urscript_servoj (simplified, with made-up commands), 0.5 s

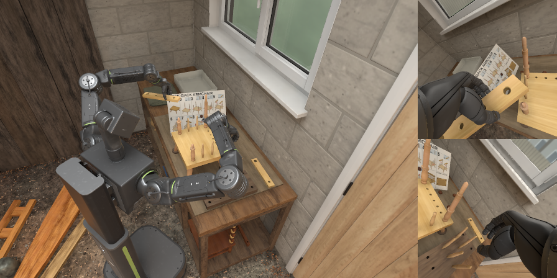R joints 147 59 -123 118 88 -76 65, 481 -254 421, 0 0 -100, 99 -17 0, 22, tips 12 22 105, 18 56 105, 3 57 105, -11 57 102, -23 59 92. L joints 139 45 -124 94 101 -67 62, 566 222 435, -5 -20 -98, -96 -25 11, 35, tips 12 -12 105, 17 -59 106, 3 -60 105, -10 -60 102, -23 -55 91. Torso joints 685. Base. Camera -284 -703 1243, 59 43 -68, 60 -80 2
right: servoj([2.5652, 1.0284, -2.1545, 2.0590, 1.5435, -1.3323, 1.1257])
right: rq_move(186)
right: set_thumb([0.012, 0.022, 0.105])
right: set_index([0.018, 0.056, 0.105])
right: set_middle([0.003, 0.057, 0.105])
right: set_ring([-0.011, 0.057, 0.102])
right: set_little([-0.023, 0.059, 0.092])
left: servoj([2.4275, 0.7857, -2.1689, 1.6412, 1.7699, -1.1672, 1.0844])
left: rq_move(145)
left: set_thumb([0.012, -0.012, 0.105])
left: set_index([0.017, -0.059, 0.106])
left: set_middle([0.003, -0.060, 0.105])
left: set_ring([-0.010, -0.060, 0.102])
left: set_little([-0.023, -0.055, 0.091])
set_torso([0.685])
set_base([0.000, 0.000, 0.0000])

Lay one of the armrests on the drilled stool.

right: servoj([2.5658, 1.0292, -2.1542, 2.0593, 1.5441, -1.3324, 1.1254])
right: rq_move(187)
right: set_thumb([0.013, 0.022, 0.104])
left: servoj([2.3313, 0.4250, -2.2260, 1.7012, 1.6424, -1.1533, 1.8376])
left: rq_move(192)
left: set_thumb([0.013, -0.035, 0.100])
left: set_index([0.017, -0.046, 0.102])
left: set_middle([0.004, -0.055, 0.104])
left: set_ring([-0.010, -0.058, 0.101])
set_base([0.000, 0.000, 0.0006])
